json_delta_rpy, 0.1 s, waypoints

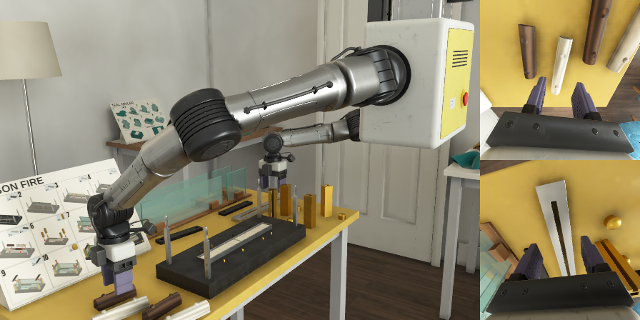R 574 -235 874, 0 0 -100, -100 4 0, 66. L 451 592 884, 0 0 -100, -98 20 0, 45. Base. Camera -319 1151 1369, 59 -78 -23, -80 -60 -3

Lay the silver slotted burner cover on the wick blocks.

{"right": {"position": {"x": 0.0, "y": 0.7, "z": -24.0}}, "left": {"position": {"x": -0.2, "y": -0.8, "z": 0.3}, "rotation": {"roll": -0.2, "pitch": -0.2, "yaw": 0.4}}, "base": {"forward": 0.0, "left": -0.5, "turn_left": 0.0}}
